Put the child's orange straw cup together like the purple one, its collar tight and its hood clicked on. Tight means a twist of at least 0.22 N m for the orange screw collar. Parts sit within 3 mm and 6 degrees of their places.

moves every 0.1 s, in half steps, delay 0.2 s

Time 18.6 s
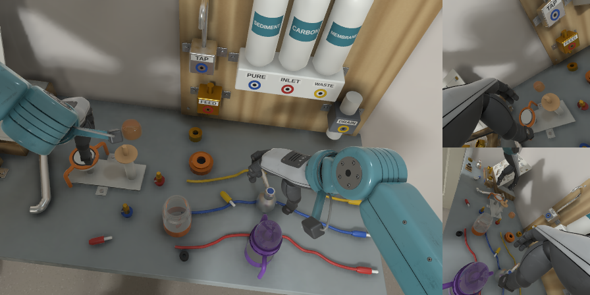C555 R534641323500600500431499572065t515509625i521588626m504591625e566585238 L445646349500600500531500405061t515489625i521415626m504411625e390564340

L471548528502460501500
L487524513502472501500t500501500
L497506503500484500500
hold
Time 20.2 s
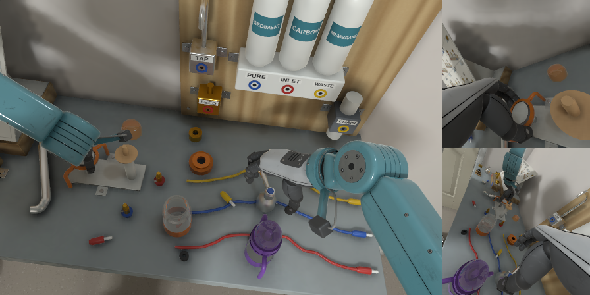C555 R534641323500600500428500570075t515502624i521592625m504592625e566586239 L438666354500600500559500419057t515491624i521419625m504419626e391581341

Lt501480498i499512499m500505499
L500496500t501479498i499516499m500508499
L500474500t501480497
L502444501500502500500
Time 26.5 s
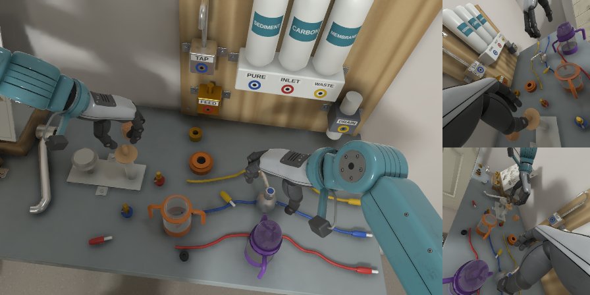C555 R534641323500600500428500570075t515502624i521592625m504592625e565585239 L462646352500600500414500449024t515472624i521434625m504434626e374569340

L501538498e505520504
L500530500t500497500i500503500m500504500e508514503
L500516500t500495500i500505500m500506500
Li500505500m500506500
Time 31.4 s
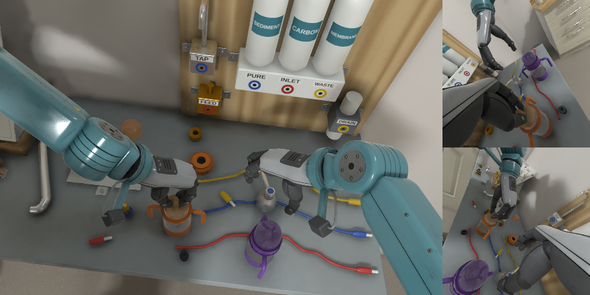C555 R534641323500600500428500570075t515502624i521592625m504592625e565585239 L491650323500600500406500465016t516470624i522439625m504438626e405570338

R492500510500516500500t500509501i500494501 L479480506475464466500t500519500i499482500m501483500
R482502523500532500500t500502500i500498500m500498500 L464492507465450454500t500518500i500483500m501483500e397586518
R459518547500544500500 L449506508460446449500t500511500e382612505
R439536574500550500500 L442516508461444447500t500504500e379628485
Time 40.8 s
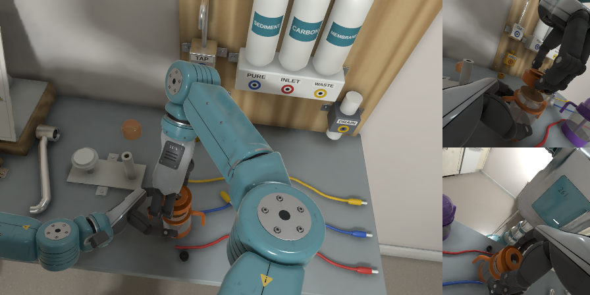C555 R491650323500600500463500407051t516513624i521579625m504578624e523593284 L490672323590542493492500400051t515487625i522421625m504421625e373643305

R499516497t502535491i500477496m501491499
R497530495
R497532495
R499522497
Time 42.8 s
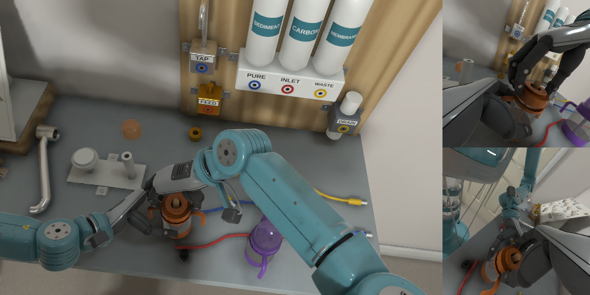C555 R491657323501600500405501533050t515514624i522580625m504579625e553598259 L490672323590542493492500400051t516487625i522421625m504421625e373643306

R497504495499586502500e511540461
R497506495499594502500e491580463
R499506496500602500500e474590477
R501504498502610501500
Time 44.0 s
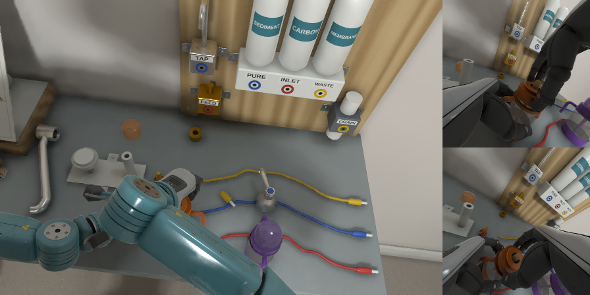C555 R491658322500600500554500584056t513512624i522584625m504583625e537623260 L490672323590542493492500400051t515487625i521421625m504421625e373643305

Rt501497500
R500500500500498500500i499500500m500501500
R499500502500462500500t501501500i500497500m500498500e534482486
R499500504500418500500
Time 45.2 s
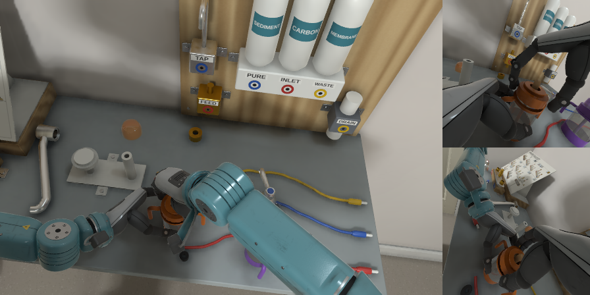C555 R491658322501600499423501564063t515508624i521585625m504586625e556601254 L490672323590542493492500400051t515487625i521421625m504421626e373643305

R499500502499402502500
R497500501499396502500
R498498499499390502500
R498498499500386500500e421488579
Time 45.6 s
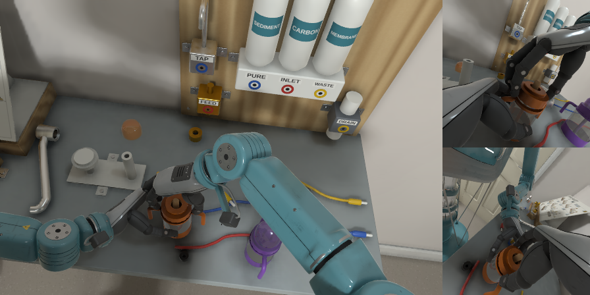C555 R491658322501600500400501499063t515508624i521585625m504586625e547602264 L490672323590542493492500400051t515487625i521421625m504421626e373643305

R500500500501384498500
R499500502503384499500
R500500500501388498500t500502500i500498500m500499500
R500500500501422498500t500507500i500493500m500493500e438480534
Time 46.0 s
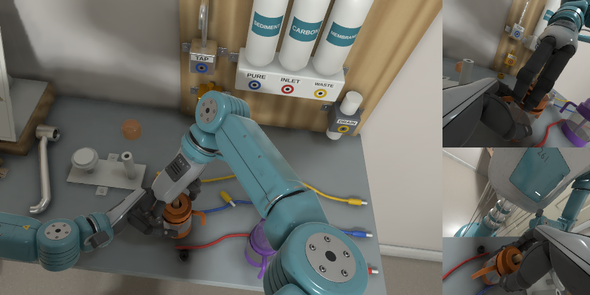C555 R491658322499600500434500425063t515508624i521585625m504586625e530600279 L490672323590542493492500400051t515487625i521421625m504421626e373644306

R502500501501466498500t500512500i500488500m500488500
R504500501501492498500t500499500m500489500
Rt501509500i499496500m500501500
Rt501524497i499489498m500500499 L500500500498500499500
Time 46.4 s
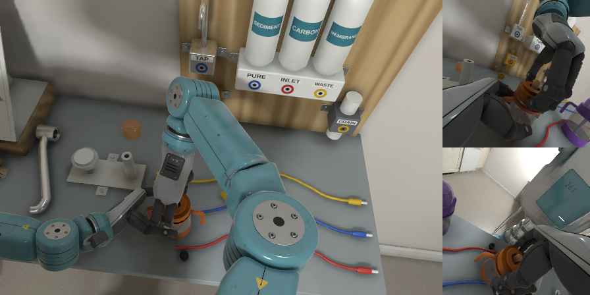C555 R491658322499600500463500407053t515510625i521579626m504577625e522597284 L490672323590542493492501400051t516487625i521421625m504421626e373643305

R500500500501500498500t502536492i499482496m500496498 Lt501466491
Rm501493498
Rt503534492i500476495m501489498
R500500500500518500500i499475495
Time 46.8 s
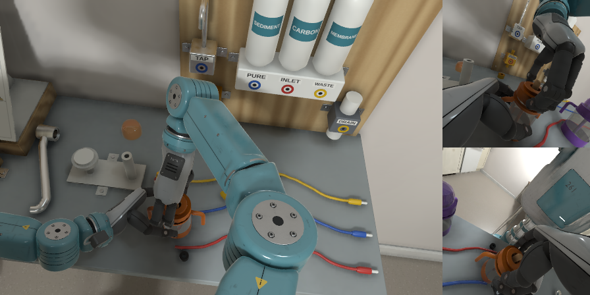C555 R491658322500600500463500407051t515514624i521580626m504579625e522597284 L490672323590542493492500400051t514487624i521421625m504421626e373643305

R500502500500560500500
R500502500500596500500
R503502499500612500500e592518440
R501502498499616502500
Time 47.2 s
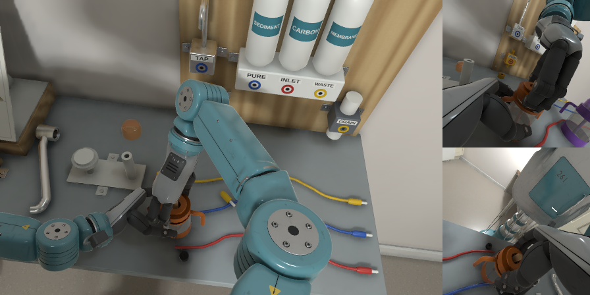C555 R491658322501600500432501427050t515513625i521580626m504578625e530599279 L490672323590542493492500400051t514487624i521421625m504421626e373643305

R500502500499616502500
R500502500501614503500e579502423
R501502498502608501500
R501502498500602500500
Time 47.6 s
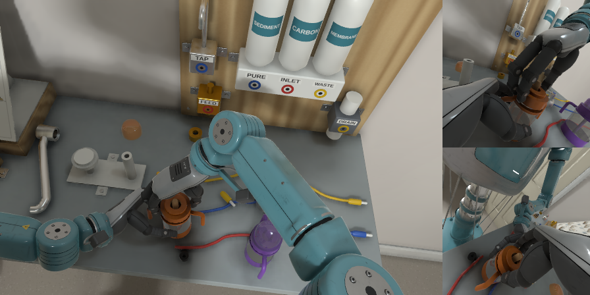C555 R491658323501600500400501502050t514513625i521580626m504578625e548601264 L490672323590542493492500400051t514487624i521421625m504421626e373643305

R501502498499596502500 Lt504466492
R499502497499590502500e520522458
R497502497500590500500e498564461
R498502499501600498500e477594469
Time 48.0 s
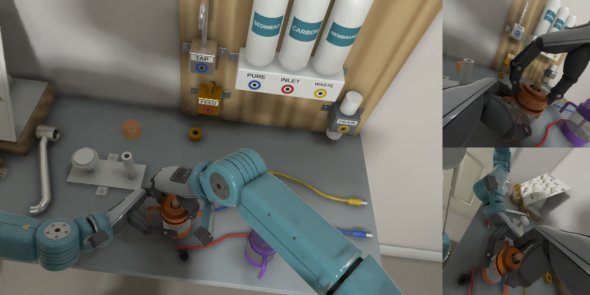C555 R491658322500600499425501566050t513514625i521580626m504579625e556601254 L490672323590542493492500400051t515487624i521422625m504421626e373643305

R500502500500610500500
R500502500502616501500
R500502500501616498500t503521497i500485498m500493499
R498502499501616498500t500504500i500497500m500499500
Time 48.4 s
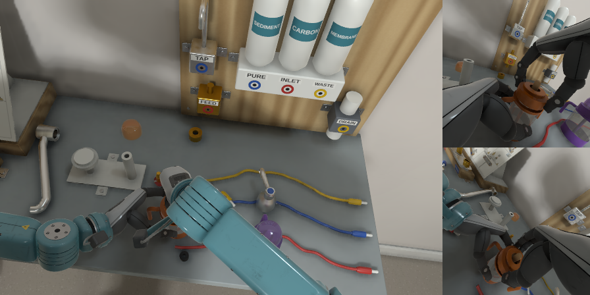C555 R491658322500600499491501600050t513514624i521580626m504579625e549617251 L490672323590542493492500400051t515488624i521422625m504421626e373643305

R498500499501598498500t500499500i500501500m500501500
R498500499501556498500t500499500i499501500m500501500
Rt501498500i499502500m500502500
R501502498498504499500t501498500i500502500m500502500
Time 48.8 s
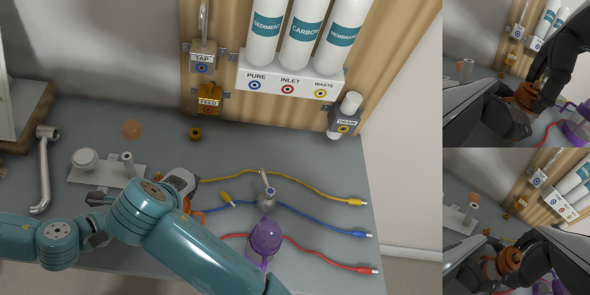C555 R491658322500600500553500585055t512512625i521582626m504581625e536626259 L490672323590542493492500400051t515488624i521422625m504421626e373643305

Rt501494500i500505500m500506500
R500500500500498500500t501496500i500505500m500506500
R500500500500462500500t501498500m500503500
R500500500500418500500i500499500m500499500
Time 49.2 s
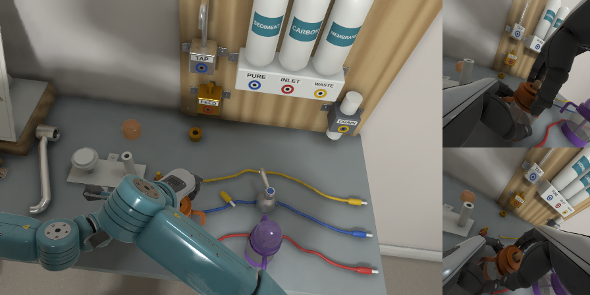C555 R491658322500600500554500584064t514507625i521587626m504586625e535626259 L490672323590542493492500400051t515487624i521421625m504421626e373643305

R502500501500392500500t501501500e579454453
R502500501500384500500
R500500500499386502500i500499500
R498498499499388502500e542432493
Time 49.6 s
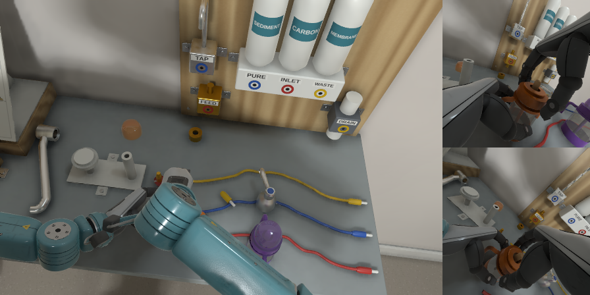C555 R491658322501600499488501599063t515508625i521586626m504586625e549618251 L490672323590542493492500400051t515487624i521421625m504421626e373644305

R500498500501394503500e530420517
R503496503501404503500e511434529
R503498503499408502500
R501498503500402500500
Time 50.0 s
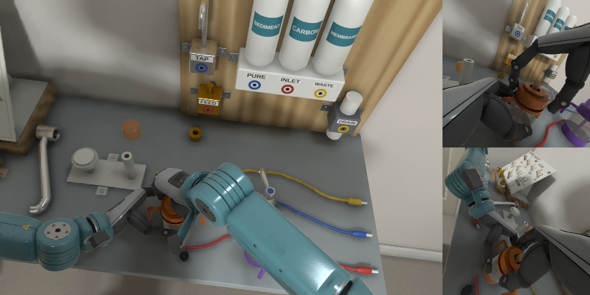C555 R491658322501600499423501564063t515508625i521586626m504586625e555604253 L490672323590542493492500400051t515487624i521421625m504421626e373643305

R499498502502396501500
R497498501499390502500
R497498501499388502500
R497500501500386500500e419484578
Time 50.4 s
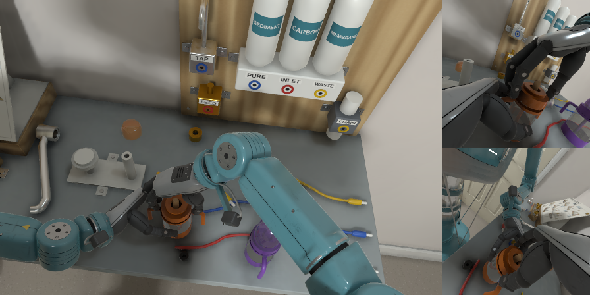C555 R491658322500600500400500495063t515508625i521586626m504586625e546604264 L490672323590542493492500400051t515487624i521421625m504421626e373643305

R500500500501384498500
R500500500501384498500
R500500500501392498500t500502500i500499500m500497500
R502500501501432498500t500507500i500493500m500492500
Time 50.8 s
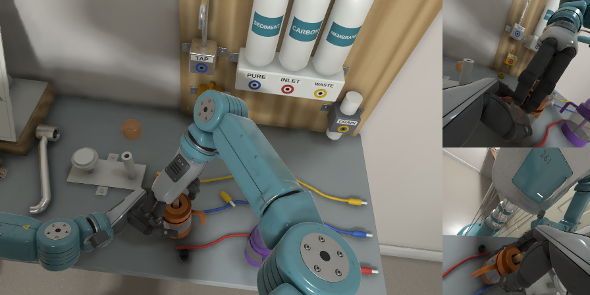C555 R491658322499600500437499422063t515508625i521586626m504586625e528601280 L490672323590542493492500400051t515487624i521421625m504421626e373644305

R502500501501472496500t500511500i500490500m500488500
Rt500498500i500489500m500493500
Rt500504499i500497499m500499499
Rt501519497i500491498m500497498
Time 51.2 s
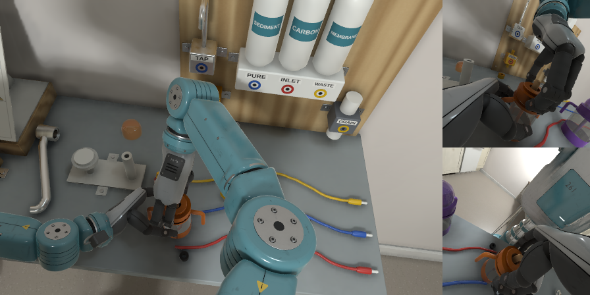C555 R491658322500600500464500407054t515510625i521579626m504578626e522599283 L490672323590542493492500400051t516487624i521421625m504421626e373643305

Rt502533494i500485497m501493498
Rt502534493i499480496m501490498
R500500500500526500500t502535492i499478496m501487498e520498492
R500500500500570500500
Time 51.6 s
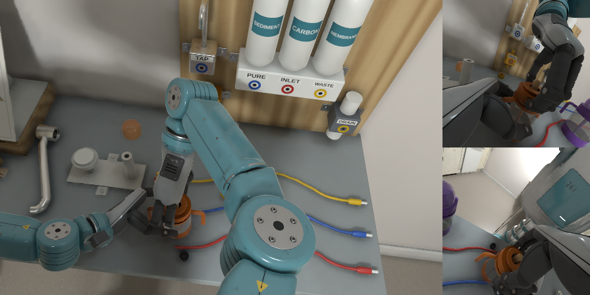C555 R491658322500600500464500407051t516513624i521579625m504578625e522599283 L490672323590542493492500400051t516487624i521421625m504421626e373644305

R503502499500602500500
R503502499499614502500m500488497e591520436
R500502500499616502500
R500500500500616500500
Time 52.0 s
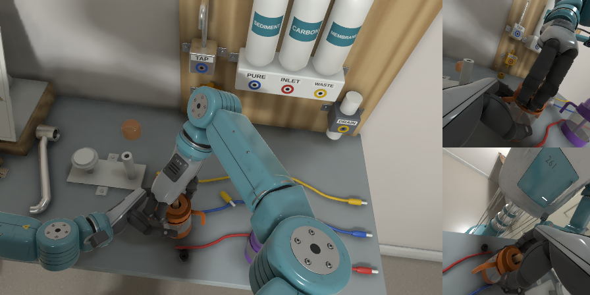C555 R491658322501600500416501446051t514512624i522579625m504578625e536602275 L490672323590542493492500400051t515487624i521421625m504421626e373643305

R500500500502612501500e575506422
R501502498501606503500 L500500500
R501502498501602503500
R501502498499596502500
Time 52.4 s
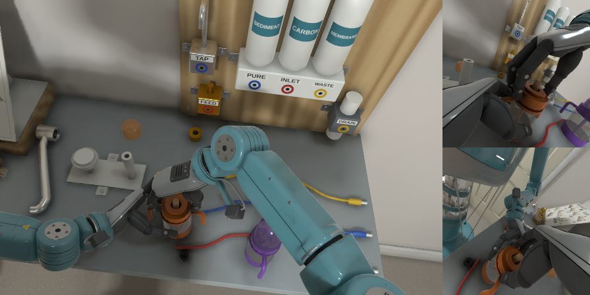C555 R491658322501600500403501524051t514513624i521579625m503578625e551603259 L490672323590542493492500400051t515487624i521421625m504421626e373643305

R499502497499592502500e514532458
R499502497500596500500e492574461
R500502500500606500500t505534492
R500502500502612501500
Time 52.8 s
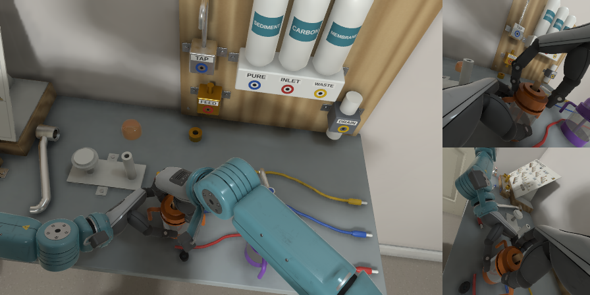C555 R491658322500600499440501580051t513513624i521579625m503578625e554609250 L490672323590542493492500400051t515488624i521422625m504421626e373644305

R500500500503614499500t506532493
R498500499501616498500t502516498i499490499m501494499
R497500501500618500500t499500500i500499500m500500501
R498500499500588500500t498499500i500501500m500501500
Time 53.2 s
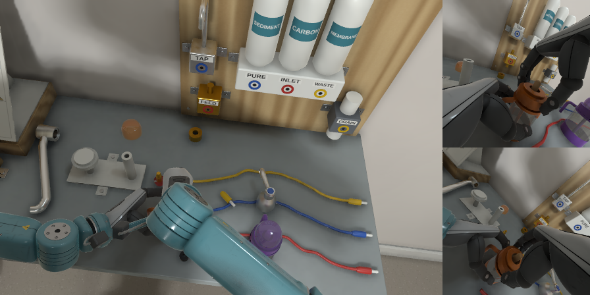C555 R491658322500600500518500598051t515513624i521579626m503578625e544621254 L490672323590542493492500400051t515488624i521422625m504421626e373644305

R499500497501542498500t499499500i500501500m500501500
Rt500498500i500501500m500502500
Rt500497500i500502500m500502500
Rt501495500i500505500m500505499
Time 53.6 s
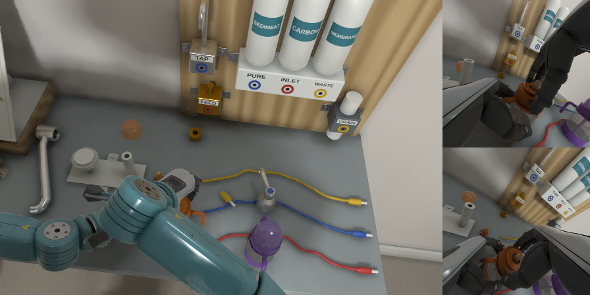C555 R491658322500600500554500584056t513511624i522582626m503582626e535626259 L490672323590542493492500400051t515488624i521422625m504421626e373644305

R500500500500490500500t502497500i499505500m501505499
R501500503500450500500t502499500m501502500
R502500501500410500500t501501500i500499500
R501500498500390500500m500499500e577450452
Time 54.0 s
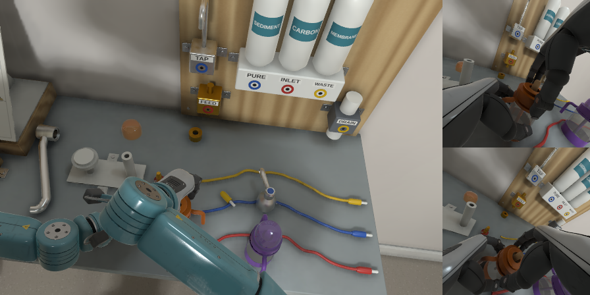C555 R491658322500600500541500591065t514507624i521588626m504587625e539625257 L490672323590542493492500400051t515487624i521421625m504421626e373644305

R501500498500384500500
R500500500499386502500
R500500500499390502500e539428505
R501498503499398502500e525420525
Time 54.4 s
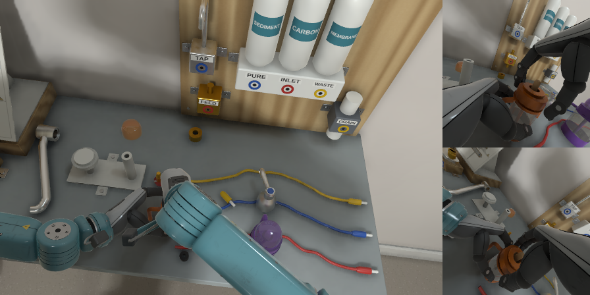C555 R491659322501600499462501593063t515508624i521586626m504585625e552614249 L490672323590542493492500400051t515487624i521421625m504421626e373643305

R503496503501406503500
R501496504501406503500
R499498502500400500500
R499498502500394500500
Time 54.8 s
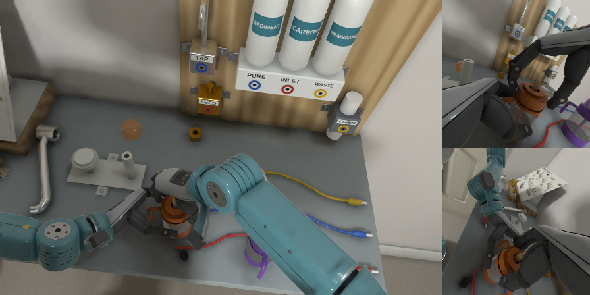C555 R491659322501600500411501545063t515508624i521586626m504585625e554604255 L490672323590542493492500400051t515487624i521421625m504421626e373643305

R497500501499390502500
R498500499500386500500e425486578
R498500499500384500500
R500500500501384498500
